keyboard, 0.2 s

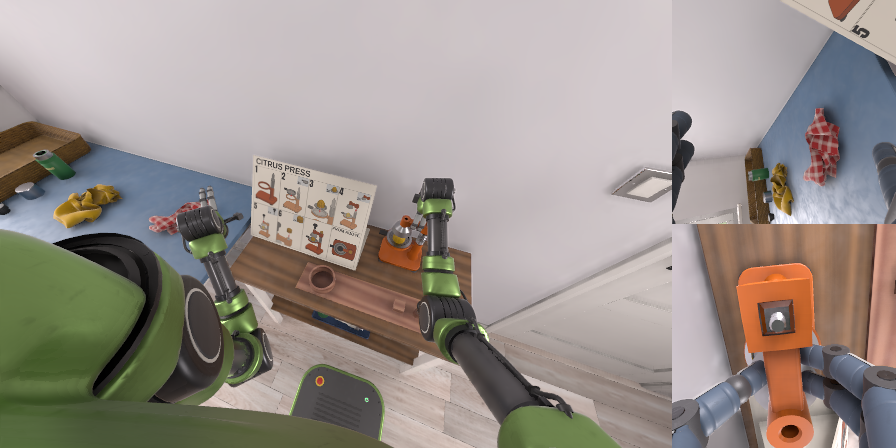R 309 677 530, -3 100 -4, -35 -5 -94, 17, tips 0 -18 144, 12 16 146, -12 17 146. L -407 571 504, -39 34 86, 14 94 -31, 126, tips 0 75 145, 12 -74 147, -12 -74 147. Base. Camera 911, 0 79 61, 100 0 0

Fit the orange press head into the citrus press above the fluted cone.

R> f2 x15
